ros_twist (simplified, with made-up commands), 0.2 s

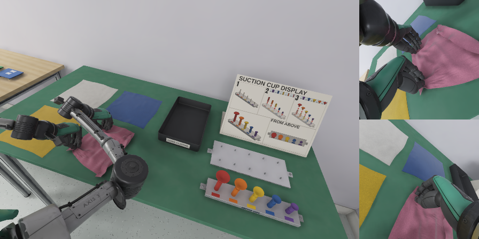R 623 -215 15, 2 -1 -100, 87 -50 2, 0, tips 15 43 124, 21 57 125, 4 52 125, -12 50 122, -28 52 109. L 513 -149 15, 4 -2 -100, -90 44 -4, 0, tips 15 -32 123, 21 -45 124, 4 -44 124, -12 -47 122, -28 -48 109. Base. Camera 36 -489 619, 74 -10 -67, -4 -99 11

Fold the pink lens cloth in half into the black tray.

right_twist: {linear: {x: 0.000, y: -0.001, z: 0.004}, angular: {x: 0.00, y: 0.00, z: 0.00}}
right_gripper: {position: 0.000}
right_thumb: {thumb_x: 0.000, thumb_y: 0.000, thumb_z: 0.000}
right_index: {index_x: 0.000, index_y: 0.000, index_z: 0.000}
right_middle: {middle_x: 0.000, middle_y: 0.000, middle_z: 0.000}
right_ring: {ring_x: 0.000, ring_y: 0.000, ring_z: 0.000}
right_little: {little_x: 0.000, little_y: 0.000, little_z: 0.000}
left_twist: {linear: {x: -0.001, y: 0.001, z: 0.004}, angular: {x: 0.00, y: 0.00, z: 0.00}}
left_gripper: {position: 0.000}
left_thumb: {thumb_x: 0.000, thumb_y: 0.000, thumb_z: 0.000}
left_index: {index_x: 0.000, index_y: 0.000, index_z: 0.000}
left_middle: {middle_x: 0.000, middle_y: 0.000, middle_z: 0.000}
left_ring: {ring_x: 0.000, ring_y: 0.000, ring_z: 0.000}
left_little: {little_x: 0.000, little_y: 0.000, little_z: 0.000}
cmd_vel: {linear: {x: 0.000, y: 0.000}, angular: {z: 0.00}}
